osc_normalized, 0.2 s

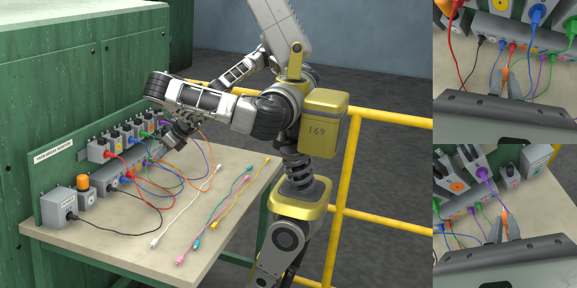R 478 -222 185, 56 -16 -81, -27 -96 1, 13. L 479 32 142, 58 8 -81, 6 -100 -6, 13. Base. Camera -263 1305 809, 35 -85 -38, -91 -40 6

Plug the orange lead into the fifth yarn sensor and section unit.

[0.159, 0.153, 0.041, 0.012, 0.001, 0.268, 1.00, 0.112, -0.033, -0.242, 0.030, -0.006, -0.046, 1.00, 0.000, 0.000, 0.000]
